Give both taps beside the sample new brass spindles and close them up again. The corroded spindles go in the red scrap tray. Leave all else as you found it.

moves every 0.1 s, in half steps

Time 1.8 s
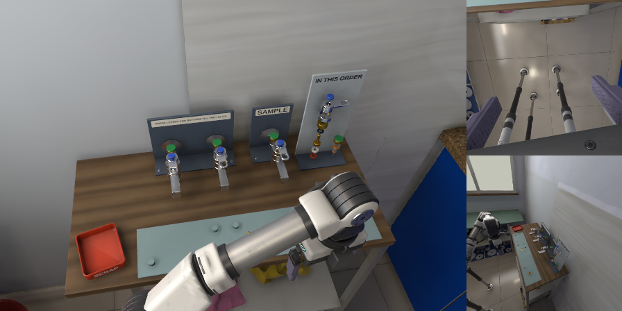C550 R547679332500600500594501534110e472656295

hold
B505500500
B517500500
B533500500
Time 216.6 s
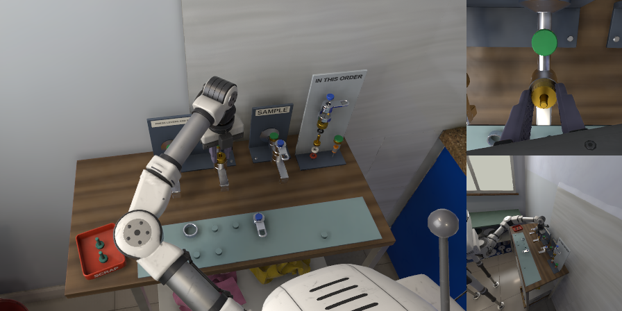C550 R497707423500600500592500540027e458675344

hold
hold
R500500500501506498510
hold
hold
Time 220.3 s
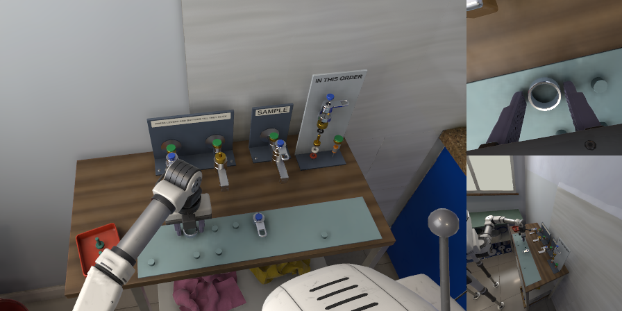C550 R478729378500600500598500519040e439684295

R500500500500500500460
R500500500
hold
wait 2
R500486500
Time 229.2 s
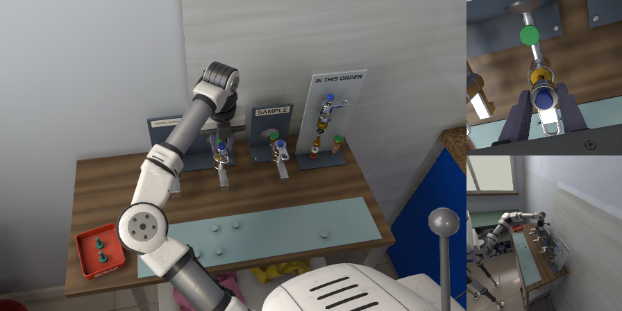C550 R498696422500600499598500519030e461664341

R492506512
hold
hold
R500500500
R500502500
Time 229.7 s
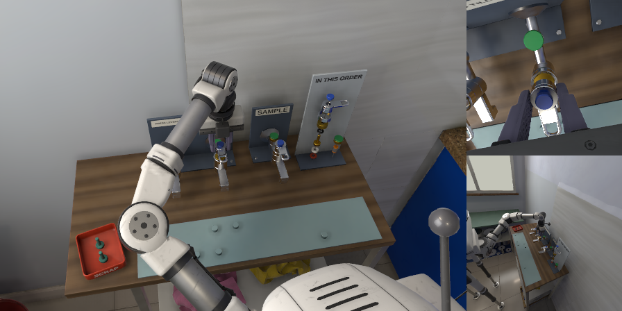C550 R497697423500600500598500519030e462665342

R500508500
R500516500
R500518500
R500514500
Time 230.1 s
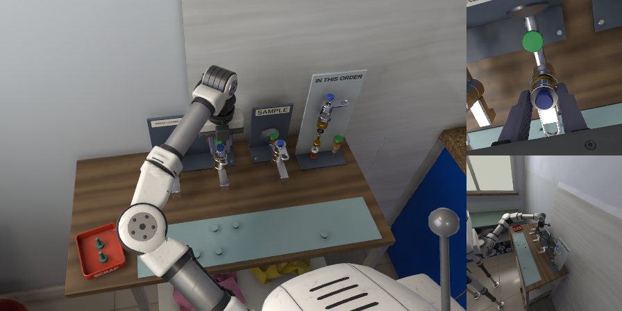C550 R497699423500600500598500519030e461666342

R500508500
hold
hold
hold
R500512500
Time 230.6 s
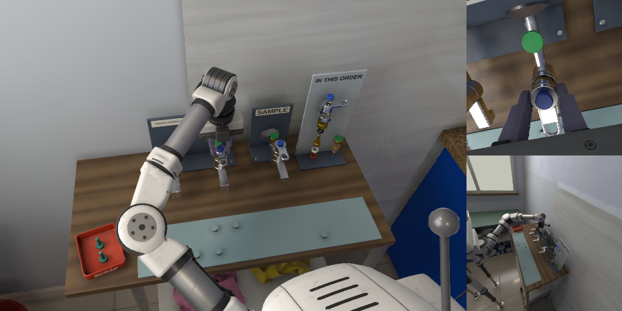C550 R497701423500600500598500519030e461667342

R500524500
R500530500
R500530500
R500536500
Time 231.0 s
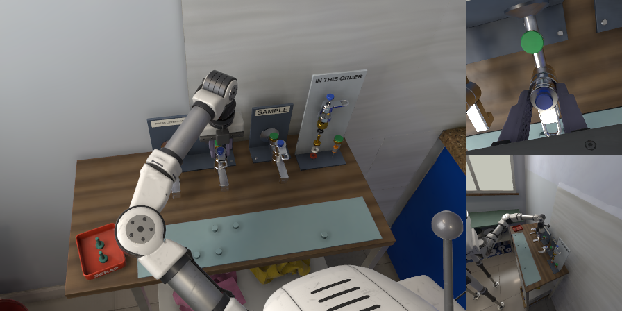C550 R497702423500600501598500519030e460668342

R500542500
hold
hold
hold
R500528500
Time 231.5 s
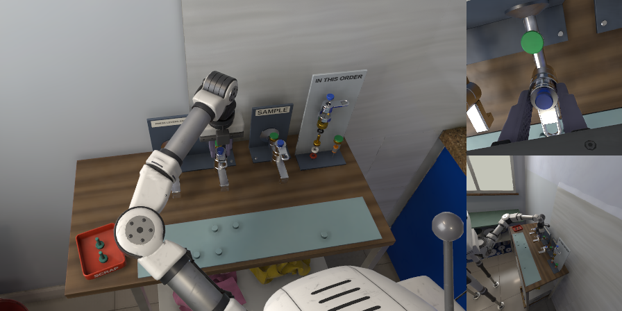C550 R497702423500600502598500519030e460668342

R500514500
R500506500
R500498500
R500496500
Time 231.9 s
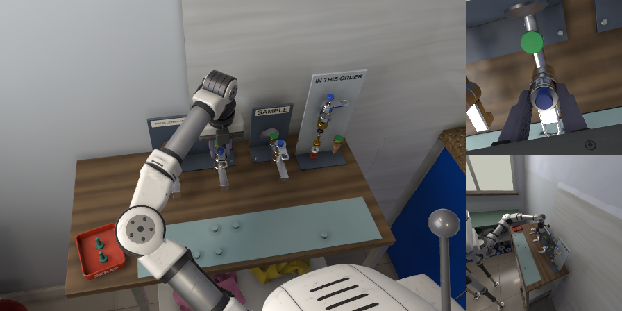C550 R497702423500600500598500519030e460668342

hold
hold
R500498500
R500500500500500500510
R500500500500500500509
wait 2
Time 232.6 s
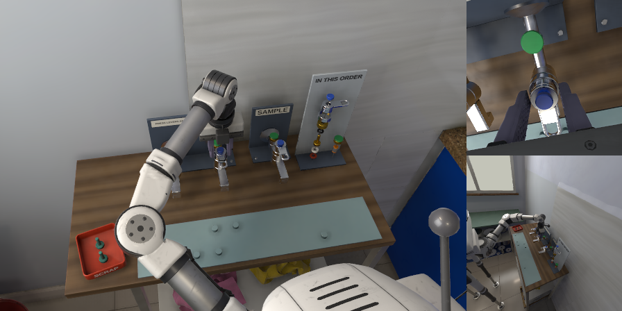C550 R497702423500600500598500519039e460668342

hold
hold
R500498500
R500490500
R500480500
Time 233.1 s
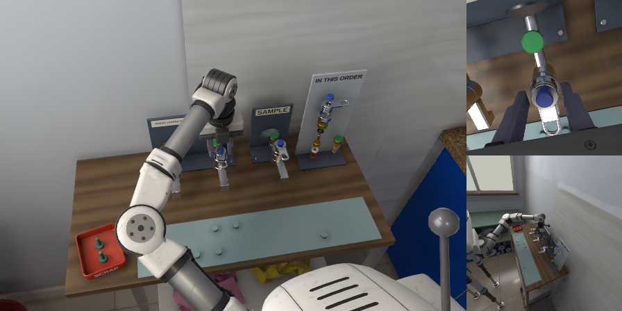C550 R497701423500600500598500519039e460667342

R500470500
R499462497500500500521
R494458481
R487460457
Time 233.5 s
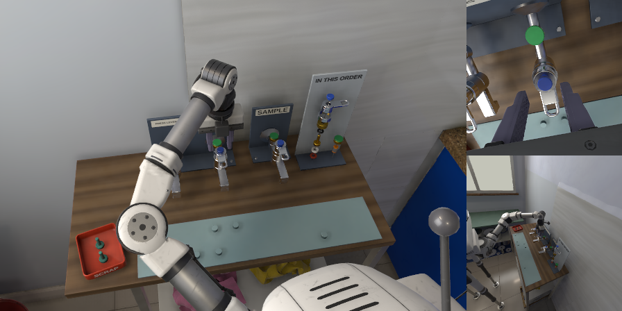C550 R496693420500600500598500519039e461664341

R478466431
R474472412
R472478405e463488413
R474482406
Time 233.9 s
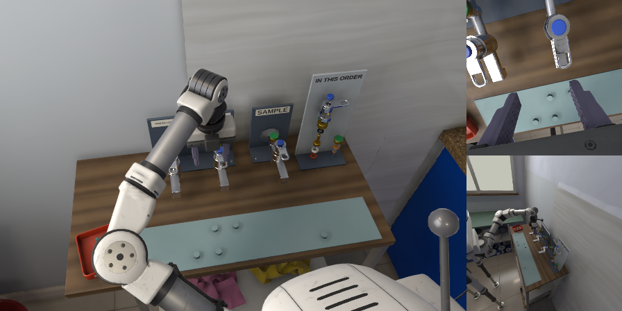C550 R491688402500600501598500519060e454661326

R476484417
R479486433
R486492455
R493494472
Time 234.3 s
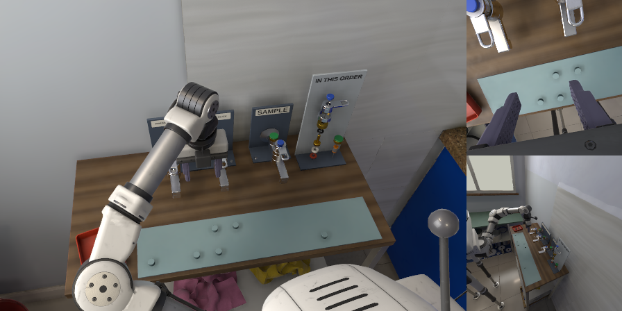C550 R487685390500600500598500519060e450661314

R496498486
hold
R500500500
hold
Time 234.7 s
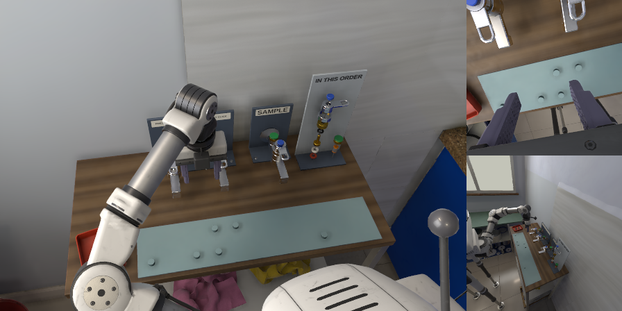C550 R487685389500600500598500519060e449661312

hold
hold
hold
hold
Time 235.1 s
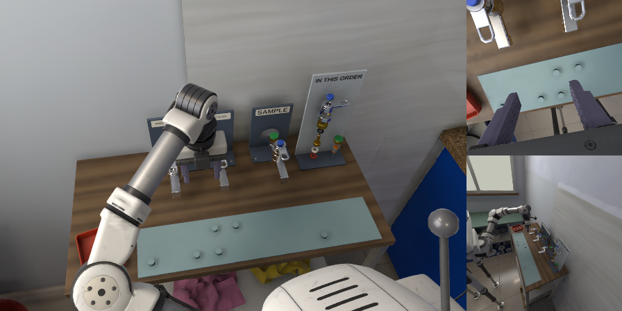C550 R487685389500600500598500519060e450661312

hold
hold
hold
hold
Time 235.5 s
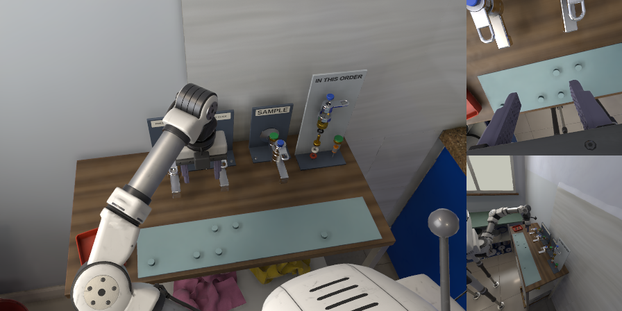C550 R487685389500600500598500519060e450661312

done
